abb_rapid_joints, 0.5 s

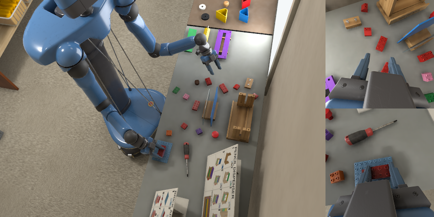R joints 16 0 107 24 -71 -35, 560 -262 49, 64 21 -74, 32 -95 1, 46. L joints 28 9 109 27 -89 -38, 560 356 116, 60 -19 -77, -30 -95 0, 50. Torso joints 616. Base. Camera 1080 -596 1779, -35 30 -89, 81 57 -13
T_ROB_R: MoveAbsJ [15.6,0.1,106.6,23.5,-71.4,-35.0], vmax, fine, tool0;
T_ROB_R: g_MoveTo 46.4;
T_ROB_L: MoveAbsJ [27.6,9.4,109.4,26.5,-89.0,-38.3], vmax, fine, tool0;
T_ROB_L: g_MoveTo 50.2;
Set_torso [615.8];
Set_base [0.0,0.0,0.0];

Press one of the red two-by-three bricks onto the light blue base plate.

T_ROB_R: MoveAbsJ [15.6,-0.2,107.3,23.5,-71.7,-34.9], vmax, fine, tool0;
T_ROB_R: g_MoveTo 58.4;
T_ROB_L: MoveAbsJ [27.6,9.4,109.4,26.5,-89.1,-38.3], vmax, fine, tool0;
Set_base [0.3,0.1,0.0];
